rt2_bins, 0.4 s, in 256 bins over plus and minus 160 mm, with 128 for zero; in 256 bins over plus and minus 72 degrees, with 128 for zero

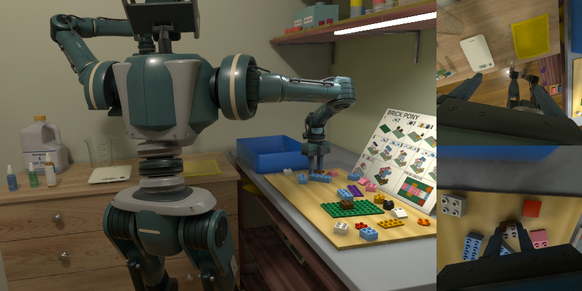R 497 -392 30, -1 0 -100, 72 -70 0, 31. L 380 260 402, 0 0 -100, 0 -100 0, 110. Base. Camera -897 -471 465, 92 32 -23, 32 -95 -4

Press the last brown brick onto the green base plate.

0 128 127 138 128 128 128 253 128 128 128 128 128 128 0 128 128 128
